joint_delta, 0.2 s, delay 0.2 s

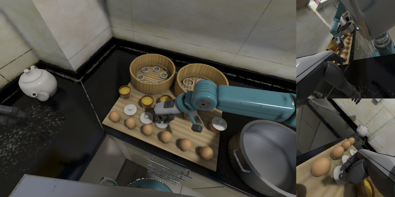R joints 74 35 -93 111 68 -45 -3, 397 -22 36, 0 0 -100, 18 98 0, 7, tips 15 33 124, 21 55 126, 4 56 125. L joints -32 54 68 127 113 -103 -52, 241 412 211, 1 0 -100, -37 93 0, 96, tips 15 12 123, 21 -106 124, 4 -106 125. Torso joints 289. Base. Head 6 54. Camera 148 8 534, 58 6 -81, 11 -99 0

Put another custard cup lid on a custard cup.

R548505512516550476502493t501511497i499492497m500497499 L499499497500498501498500 T501 B500500500
